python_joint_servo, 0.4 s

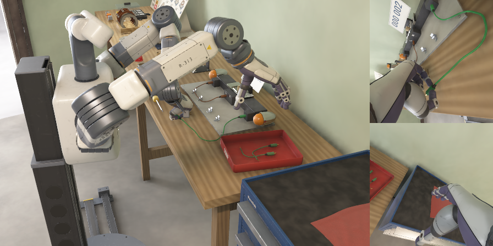R joints -7 129 33 86 119 -76 17, 502 -397 357, 0 0 -100, 100 0 0, 96, tips 15 -12 123, 21 106 124, 4 106 125, -13 107 122, -28 104 102. L joints 122 14 -116 128 96 -101 124, 367 130 36, -26 39 -88, -87 -50 3, 3, tips 18 -32 106, 19 -55 108, 6 -45 63, -10 -41 57, -22 -41 51. Torso joints 596. Base. Camera 167 -1274 839, 14 85 -50, 99 -17 -2
right.servo_j([-0.124, 2.243, 0.573, 1.495, 2.075, -1.322, 0.290])
right.gripper.move(0.096)
right.move_thumb(0.015, -0.012, 0.123)
right.move_index(0.021, 0.106, 0.124)
right.move_middle(0.004, 0.106, 0.125)
right.move_ring(-0.013, 0.107, 0.122)
right.move_little(-0.028, 0.104, 0.102)
left.servo_j([2.135, 0.240, -2.024, 2.227, 1.683, -1.765, 2.156])
left.gripper.move(0.003)
left.move_thumb(0.018, -0.032, 0.106)
left.move_index(0.019, -0.055, 0.108)
left.move_middle(0.006, -0.045, 0.063)
left.move_ring(-0.010, -0.041, 0.057)
left.move_little(-0.022, -0.041, 0.051)
torso.move(0.596)
base.move(0.000, 0.000, 0.000)

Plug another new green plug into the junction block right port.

right.servo_j([-0.124, 2.244, 0.572, 1.496, 2.074, -1.321, 0.291])
left.servo_j([2.177, 0.483, -2.123, 2.308, 1.305, -1.556, 1.523])
left.gripper.move(0.000)
left.move_thumb(0.018, -0.037, 0.103)
left.move_index(0.020, -0.047, 0.103)
left.move_ring(-0.011, -0.042, 0.056)
left.move_little(-0.021, -0.041, 0.052)
